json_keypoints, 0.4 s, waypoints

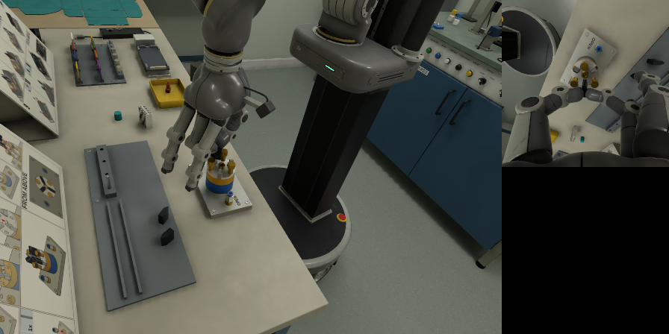R 565 195 953, -4 -2 -100, 95 30 -4, 3, tips 0 -15 158, 30 94 176, 0 10 160, -30 95 176. Base. Camera 841 601 1357, -51 -55 -66, -81 56 16
{"arm": {"points": [569.6, 196.7, 1073.4, 554.6, 191.1, 953.9, 576.0, 197.9, 953.0], "thumb": [0.0, -15.5, 158.1], "index": [30.3, 94.0, 176.0], "middle": [0.0, 10.4, 160.1], "ring": [-30.3, 94.7, 176.1]}, "base": [0.0, 0.0, 0.000]}

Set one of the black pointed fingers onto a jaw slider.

{"arm": {"points": [569.2, 197.0, 1063.9, 555.3, 190.9, 944.4, 574.4, 197.0, 943.5], "thumb": [0.0, -9.6, 154.9], "index": [30.3, 94.1, 175.9], "middle": [0.0, 0.4, 155.0], "ring": [-30.3, 95.4, 176.2]}, "base": [0.2, 0.1, 0.000]}
